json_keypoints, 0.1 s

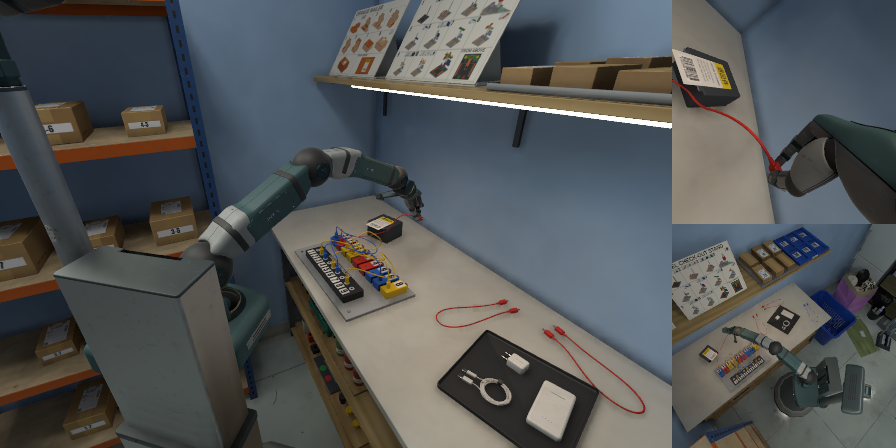R 726 -427 208, 5 -34 -94, 97 -21 13, 2, tips 15 33 124, 16 57 126, 6 44 64. Base. Camera -438 -438 742, 86 25 -45, 26 -96 -3
{"arm": {"points": [719.3, -386.0, 320.5, 714.8, -424.4, 206.4, 736.5, -429.2, 209.4], "thumb": [14.8, 32.9, 124.2], "index": [16.4, 56.6, 125.8], "middle": [6.3, 44.1, 64.3]}, "base": [0.0, 0.0, 0.000]}

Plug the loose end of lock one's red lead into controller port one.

{"arm": {"points": [712.0, -369.4, 371.5, 713.8, -402.8, 255.8, 732.9, -408.0, 259.4], "thumb": [15.9, 40.2, 122.4], "index": [17.3, 50.2, 123.8], "middle": [6.2, 44.1, 64.1]}}
